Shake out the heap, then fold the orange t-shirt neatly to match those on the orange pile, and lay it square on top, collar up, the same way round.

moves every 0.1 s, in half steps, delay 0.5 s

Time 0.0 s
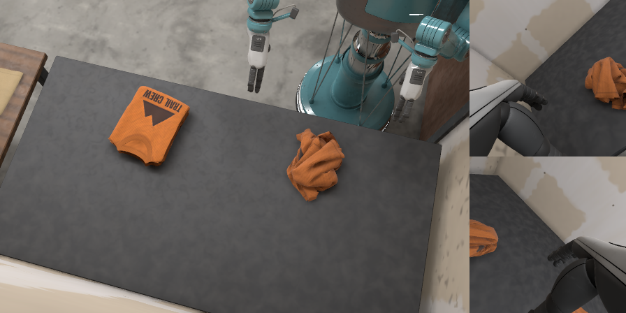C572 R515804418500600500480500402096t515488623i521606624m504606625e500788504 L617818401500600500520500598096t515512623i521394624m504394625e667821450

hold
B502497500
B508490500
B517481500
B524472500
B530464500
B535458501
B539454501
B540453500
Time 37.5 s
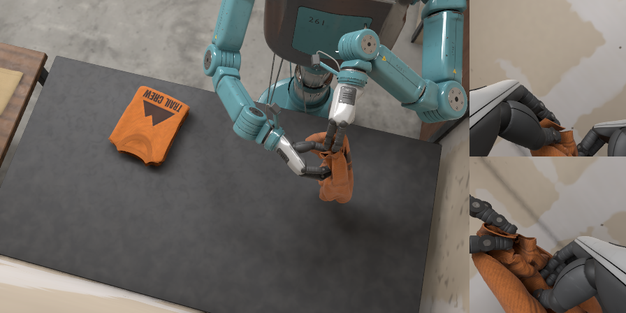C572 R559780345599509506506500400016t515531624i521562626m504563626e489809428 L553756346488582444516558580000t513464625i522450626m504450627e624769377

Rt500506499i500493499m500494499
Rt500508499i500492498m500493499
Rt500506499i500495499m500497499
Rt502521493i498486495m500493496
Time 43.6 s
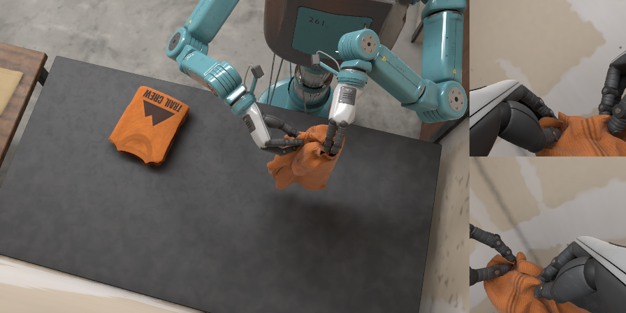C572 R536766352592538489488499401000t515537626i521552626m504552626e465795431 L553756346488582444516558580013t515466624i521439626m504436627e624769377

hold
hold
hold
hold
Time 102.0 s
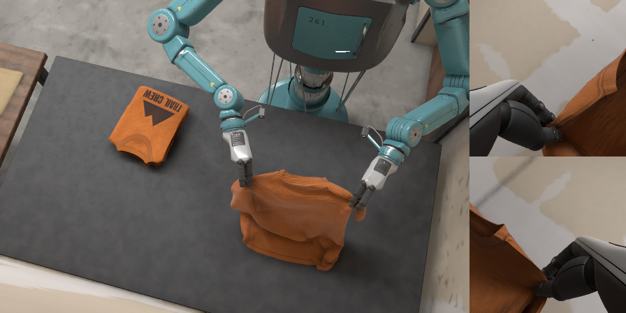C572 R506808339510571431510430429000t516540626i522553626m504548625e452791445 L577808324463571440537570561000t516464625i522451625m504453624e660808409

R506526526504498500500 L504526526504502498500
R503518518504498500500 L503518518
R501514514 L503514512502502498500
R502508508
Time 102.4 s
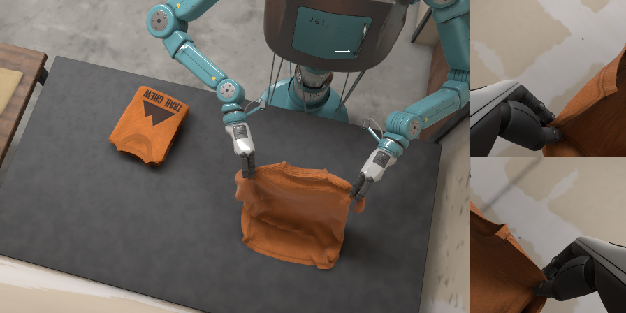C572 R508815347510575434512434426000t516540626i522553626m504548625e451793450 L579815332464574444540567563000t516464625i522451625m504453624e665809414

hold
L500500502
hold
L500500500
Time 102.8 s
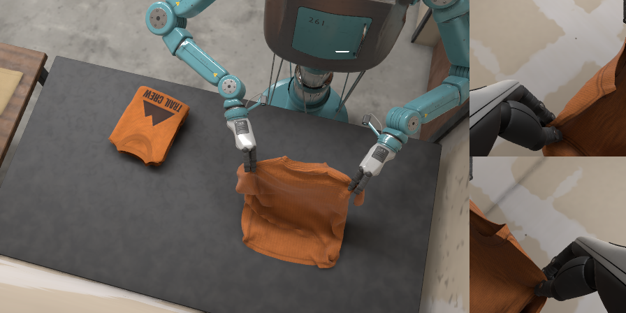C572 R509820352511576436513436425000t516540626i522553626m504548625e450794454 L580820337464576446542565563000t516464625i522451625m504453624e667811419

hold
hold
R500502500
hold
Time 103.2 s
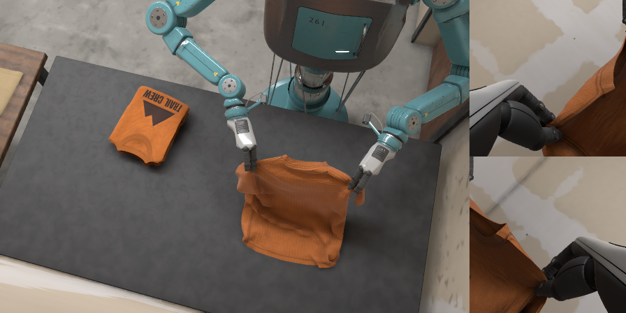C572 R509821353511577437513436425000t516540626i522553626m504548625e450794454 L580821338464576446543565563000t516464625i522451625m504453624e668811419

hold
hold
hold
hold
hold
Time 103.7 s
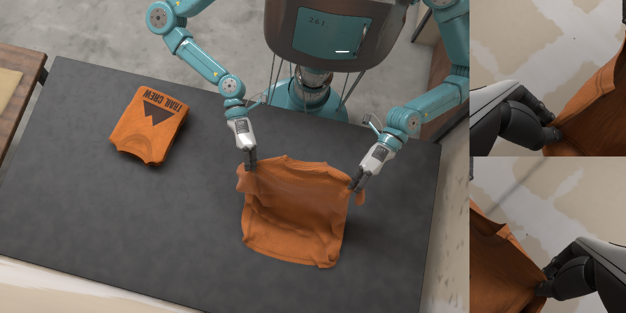C572 R509821353511577437513436425000t516540626i522553626m504548625e450794454 L580821338464576446543565563000t516464625i522451625m504453624e668811419

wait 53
R502506508502498500500 L503506510502502500500
R505514520504494500500 L505512520502504498500
R508522533504492502500 L508520533504508496500
R507528543506490502500 L510528541504510496500
R507530545506490502500 L511532545504510496500
R501490484498504500500 L500500502500500500500
L500500502
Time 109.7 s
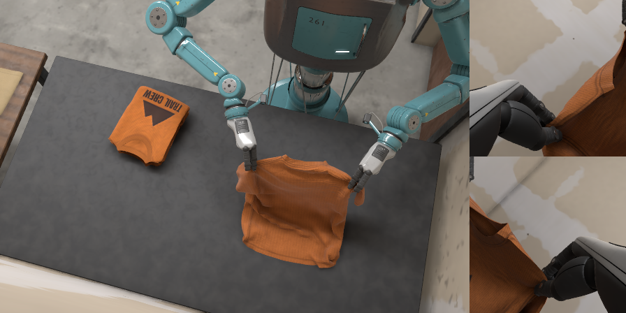C572 R510822354512577437514436424000t516540626i522553626m504548625e450794455 L580822339464577447543564564000t516464625i522451625m504453624e668811420

hold
hold
hold
hold
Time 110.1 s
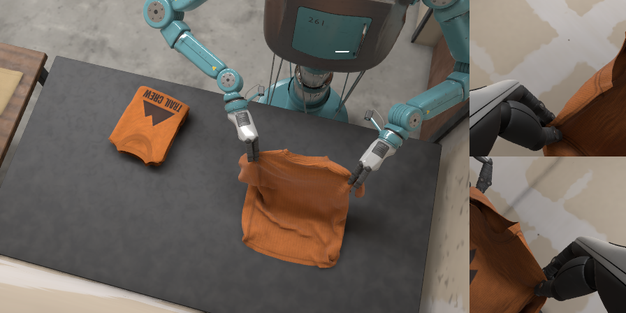C572 R511826360513579440518438424000t516540626i522553626m504548625e449794459 L581824343463578449545563563000t516464625i522451625m504453624e671810421

hold
hold
hold
hold
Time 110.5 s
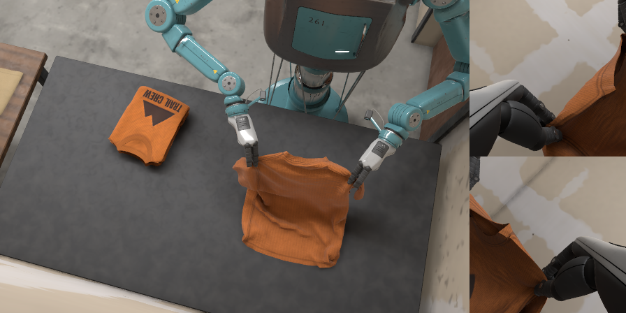C572 R510824357513578439517438424000t516540626i522553626m504548625e449795457 L581824342463578449545563563000t516464625i522451625m504453624e671810421

hold
hold
hold
hold
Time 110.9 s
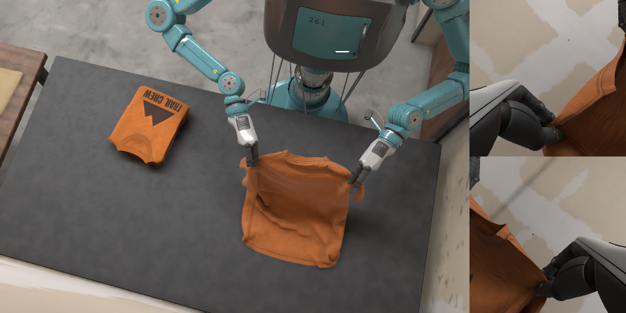C572 R510824357513578439517438424000t516540626i522553626m504548625e449795457 L581824342463578449545563563000t516464625i522451625m504453624e671810421

hold
hold
hold
hold
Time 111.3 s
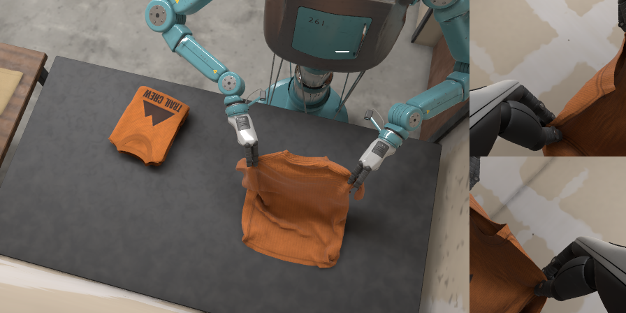C572 R510824357513578439517438424000t516540626i522553626m504548625e449795457 L581824342463578449545563563000t516464625i522451625m504453624e671810421

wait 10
Le496506504
Le483522517
Le470536530
Le462540536
Le456538535
Le452536535
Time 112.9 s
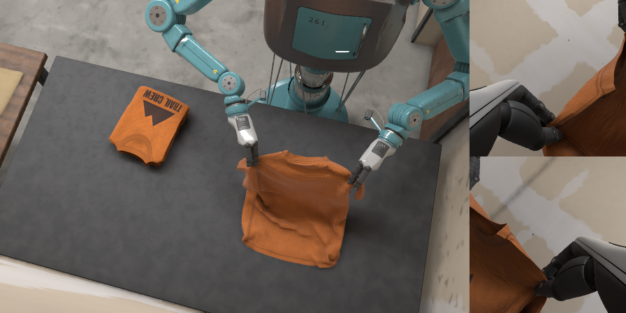C572 R510824357513578439517438424000t516540626i522553626m504548625e449795457 L581824342463578449546563563000t516464625i522451625m504453624e671810421

L500500500e448536535
Le454528527
hold
hold
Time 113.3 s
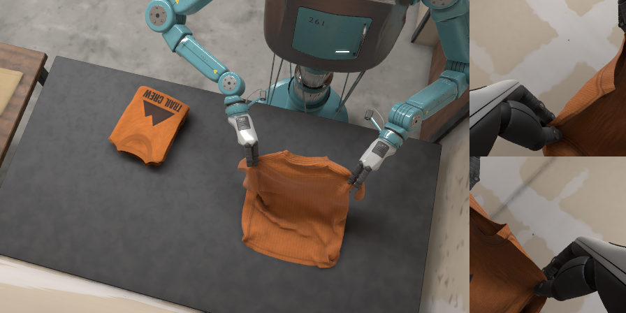C572 R511824357513578439517438424000t516540626i522553626m504548625e449795457 L581824342463578449546563563000t516464625i522451625m504453624e665816427

hold
hold
hold
hold
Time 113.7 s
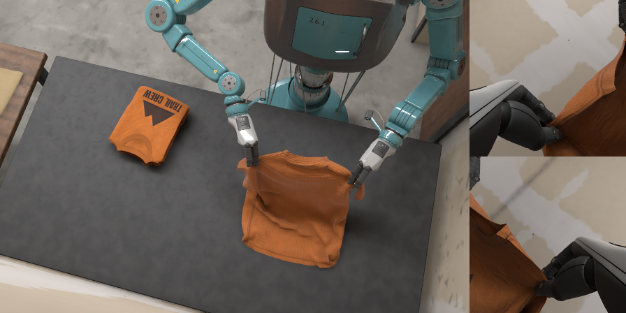C572 R511824357513578439517438424000t516540626i522553626m504548625e449795457 L581824343463578449546563563000t516464625i522451625m504453624e655823433

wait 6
R500500498 L502500496 B499499500
R502500494 L502500494 B498499500
R502498492 L502500492 B496498500
R505498488 L505500488 B494497500
R505500484 L507500484 B493496500
R507500480 L507500482 B491495500
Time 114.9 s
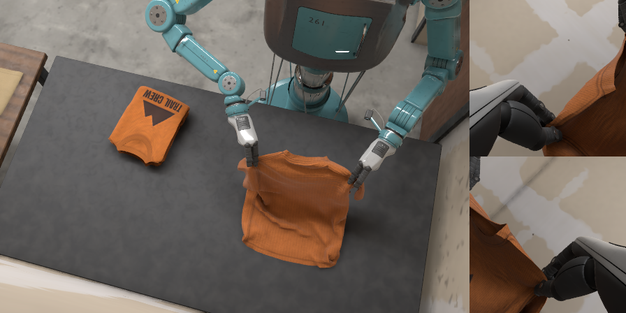C572 R511824357513578439517438424000t516540626i522553626m504548625e449795457 L581824342463578449546563563000t516464625i522451625m504453624e655823434

R507500478 L507500478 B490494500
R509500479 L507500476 B489494500
R510500475 L508500474 B489493500
R510500471 L510500471 B488493500
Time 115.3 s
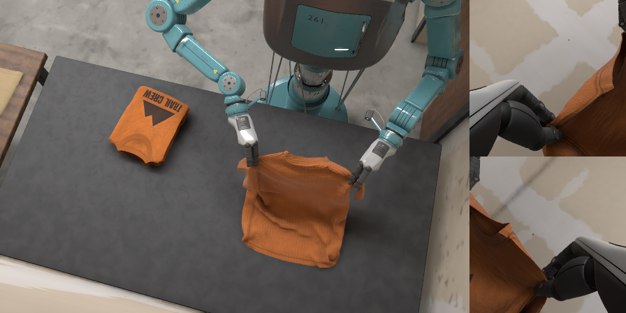C572 R511824357513578439517438424000t516540626i522553626m504548625e449795458 L581824342463578449546563563000t516464625i522451625m504453624e655823434

R510498471 L510500471 B487493500
R510498471e512498473 L512498471 B486492500
R512500471e512496473 L514498471 B486492500
R510500471 L510500471 B487492500
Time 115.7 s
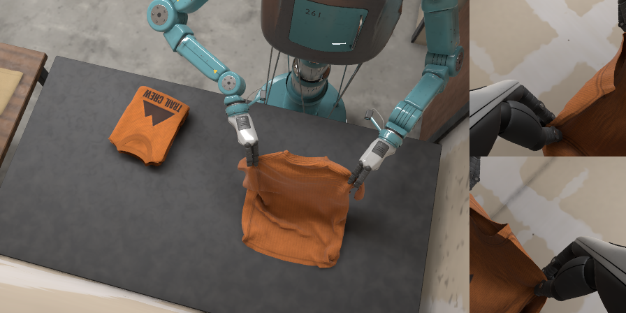C572 R511824358513578439517438424000t516540626i522553626m504548625e450796458 L581824343463578449546563563000t516464625i522451625m504453624e654821435

R510500471 L510500469 B487492500
R510500471 L512500471 B487493500
R510498473 L512498473 B488493500
R512498475 L510500475 B488493500
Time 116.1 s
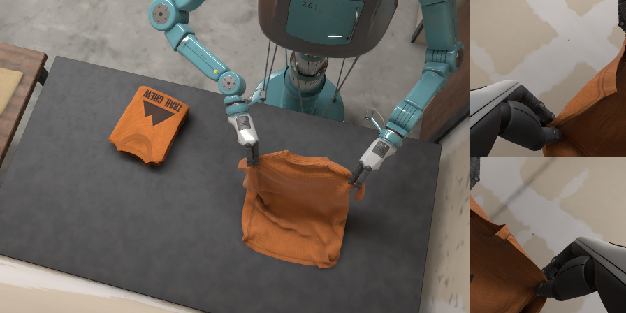C572 R511824358513578439517438424000t516540626i522553626m504548625e451797459 L581824343463578449546563563000t516464625i522451625m504453624e653818437

R509500477 L507502476 B489494500
R505500478 L507498478 B491495500
R507500480 L507500480 B492495500
R507500484 L505500482 B493496500
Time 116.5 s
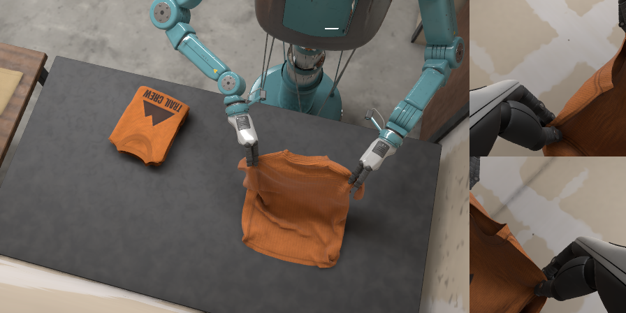C572 R511824358513578439517438424000t516540626i522553626m504548625e452797460 L581824343463578449545563563000t516464625i522451625m504453624e652815439

R503500488 L505500488 B494497500
R503500490 L504500492 B496498500
R502500494 L502500494 B497498500
hold
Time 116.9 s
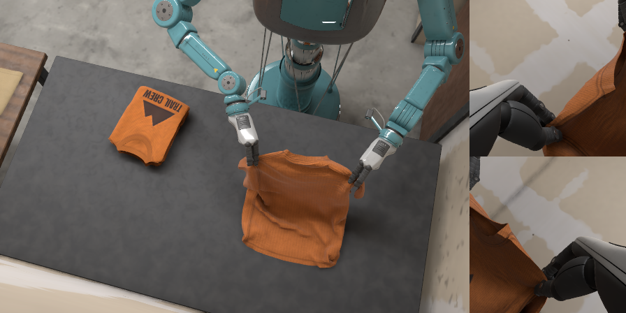C572 R511824358513578439517438424000t516540626i522553626m504548625e453797461 L581824343463578449545563563000t516464625i522451625m504453624e652813440

hold
hold
hold
hold
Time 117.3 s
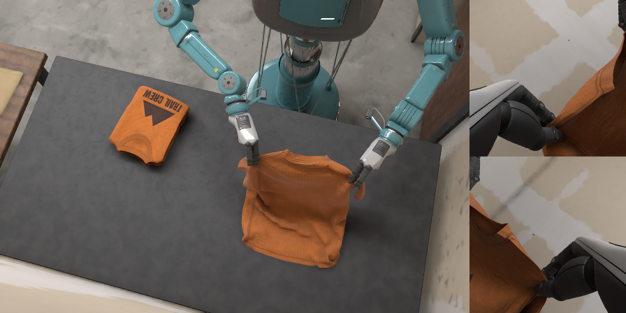C572 R511824358513578439517438424000t516540626i522553626m504548625e454797462 L581824343463578449545563563000t516464625i522451625m504453624e651811441

hold
hold
hold
hold
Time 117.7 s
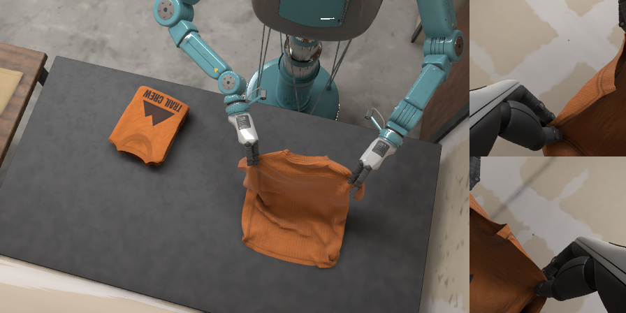C572 R511824358513578439517438424000t516540626i522553626m504548625e454797462 L581824343463578449545563563000t516464625i522451625m504453624e651811441

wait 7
R502506508502498500500 L502506508
R503514520502496500500 L505514520502498498500
R506522532504494502500 L508522533504496496500
R508528539506492502500 L510528541506496496500
R507532543508490500500 L509534543506496496500
R507534543508490500500 L507534543506496496500
R507534543506490502500 L507534545506496496500
R507534543506492502500 L509534543506496496500
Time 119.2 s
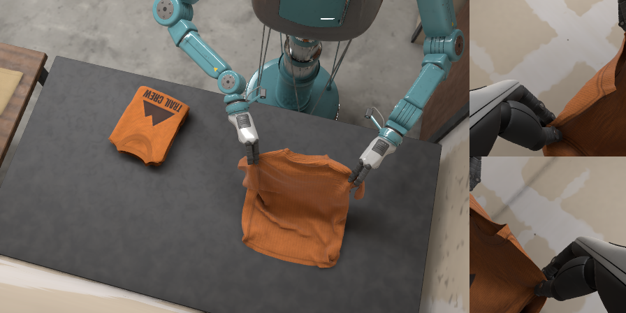C572 R511826360513579440518438423000t516540626i522553626m504548625e453797464 L582825345464578449546562564000t516464625i522451625m504453624e651812443

R508534541506492502500 L509536543506496496500
R508534541508490502500 L508536541506496496500
R508534541508492502500 L508536541506498496500
R508534541508494502500e491500513 L508536541506498494500
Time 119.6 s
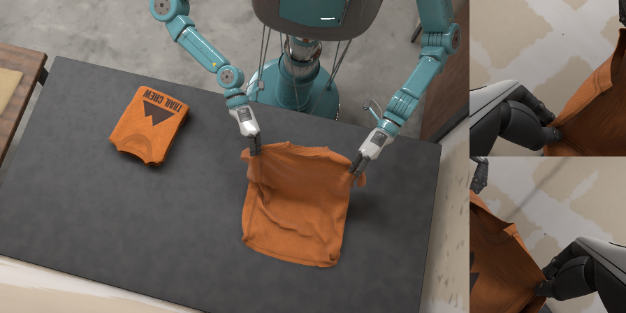C572 R513832369516582445524442422000t516540626i522553626m504548625e451798468 L584832354468581452545558568000t516464625i522451625m504453624e652817451

R508536539508494502500e493500512 L508536541508498494500
R508536539510496503500e497502512 L508536541508496494500
R508538539510496505500e499506514 L508536539508496494500
R510538541508496504500e499506512 L508538541508498494500
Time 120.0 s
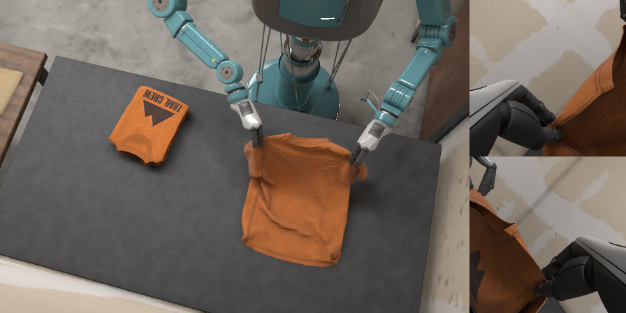C572 R515841379518585450531447421000t516540626i522553626m504548625e448799474 L586841364472585455544553572000t516464625i522451625m504453624e652821462

R510538539508496502500e499506512 L508538539508498496500
R508538539510494503500 L508538537508498496500
R506538536510494505500 L508538537508498494500
R508540537508496504500 L506538538508496494500
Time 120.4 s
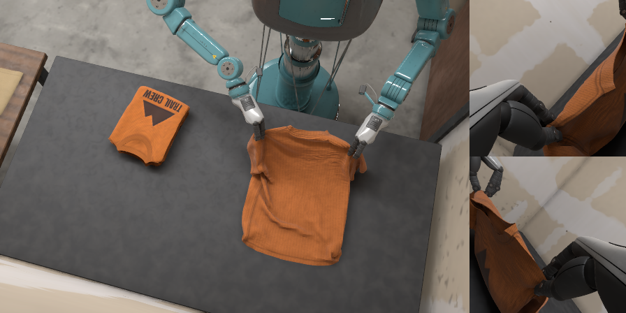C572 R516847387519588455534452419000t516540626i522553626m504548625e447800476 L587847372475588459545548575000t516464625i522451625m504453624e652822469

R510540537508498504500 L506540536508496494500
R508540537510498505500 L508542537508496494500
R508542535510498505500 L508542535508496496500
R508542533510500505500 L506542532510496497500
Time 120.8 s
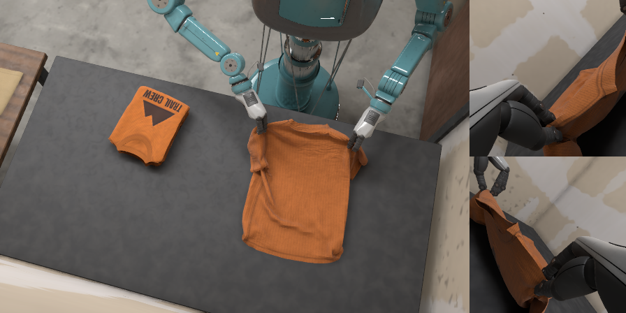C572 R518857396517591463539459418000t516540626i522553626m504548625e447801479 L590857382479591464545541579000t516464625i522451625m504453624e652823478

R506540528508500504500 L504540528508498494500
R505536522508500502500 L505536524508498494500
R505530518506500502500 L503532520
R503524514506500502500 L503526514504500498500
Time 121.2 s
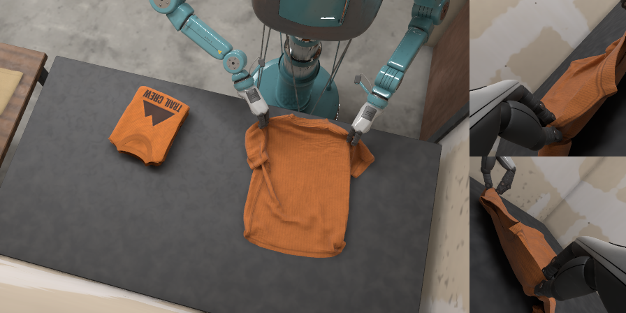C572 R520866404515594469541465416000t516540626i522553626m504548625e449804482 L591866390484594469544535583000t516464625i522451625m504453624e650823485

R501520510 L502520508504500498500
R502516506 L502514504504500498500
R502508502502500500500 L500506502
hold
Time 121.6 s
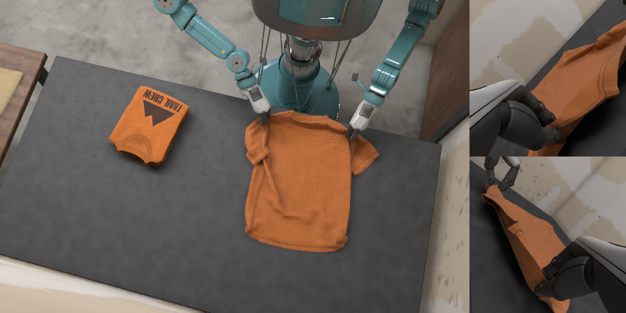C572 R521874410513596474542472414000t516540626i522553626m504548625e451807483 L592874396487596475543528586000t516464625i522451625m504453624e648824488

R500500500
hold
hold
hold
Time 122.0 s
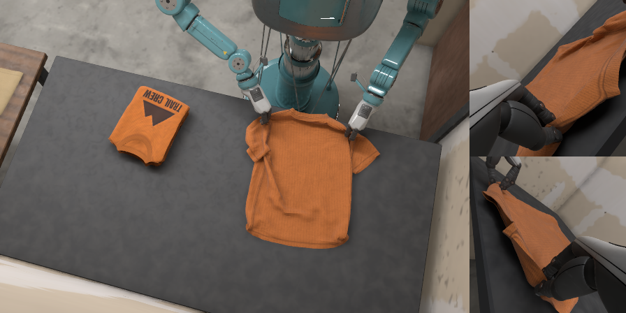C572 R522878412512596476543474413000t516540626i522553626m504548625e452808484 L593878397488597477544526586000t516464625i522451625m504453624e648824489

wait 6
Rt504538480i497475487m501490493 Lt504464482i496523488m501509495
Rt501516492i498493496m500505498 Lt501483493i499502498m500493500
Rt500486499i500518501m500520501 Lt499510499i500479502m500473503
Rt500473500i500526499m500527502 Lt499523500i500470501m499468502
Rt500468500i500527499m501527501 Lt499529500i499474499m500475500
Rt500480499i500516498 Lt500518500i499484498m500487498
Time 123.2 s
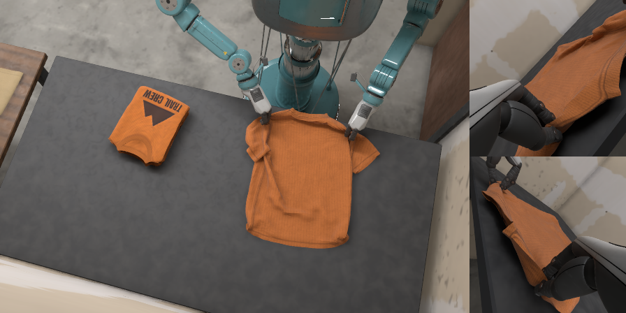C572 R522878412512597477543474413000t516540626i522553626m504548625e452808484 L593878398488597477544526586000t516464625i522451625m504453624e648824489

Rt500493499i500505499m501507499 Lt500506500m500496499
Li500498500
Lt500499500
hold
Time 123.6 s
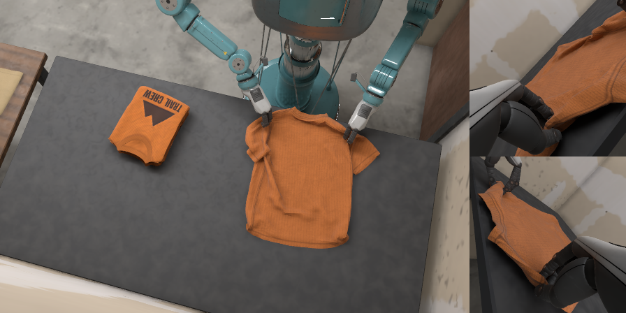C572 R522878412512597477543474413030t515525625i521571626m503569626e452808484 L593878398488597477544526586033t515476625i522429627m504427627e648824489

Rt500501500
R500500502 L500500502
R498500502
R498498502 L500500502
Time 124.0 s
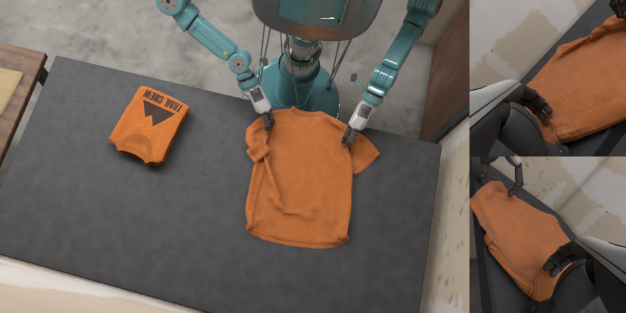C572 R522878412512597477543474413053t515513624i521581625m504580625e452808484 L593878398488597477544526586052t515487624i521419625m504420625e648824489

R498498504 L500500502
L502500504
R498498506 L502498506
R497494510 L503494510
R497488516 L505488514
R495482520 L509480519
